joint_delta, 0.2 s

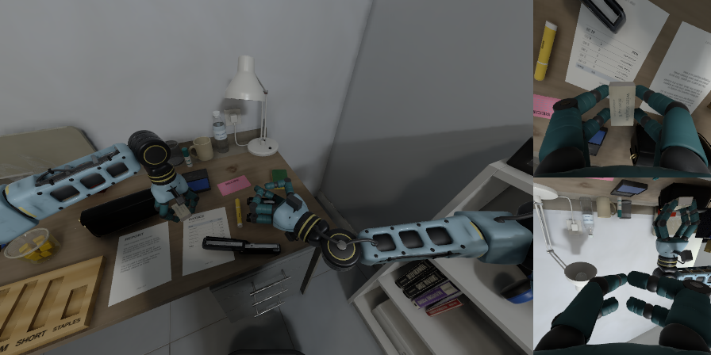R joints 87 49 -112 137 -34 -47 20, 453 20 216, 71 71 0, -71 71 0, 0, tips 1 0 132, 19 13 106, -19 13 106, -19 -12 106. L joints 82 58 -81 103 86 -93 -3, 477 258 102, 0 0 -100, -67 74 0, 29, tips 19 22 131, 19 -23 131, -19 -22 131, -19 23 131. Torso joints 587. Base. Head 0 42. Camera 137 1 544, 74 0 -67, 0 -100 0

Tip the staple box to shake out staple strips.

R500500500500501500500501t500500500i500500500m500500500r500500500 L565476546478554405507485t500495499i500508498m500508498r500492498 E500500
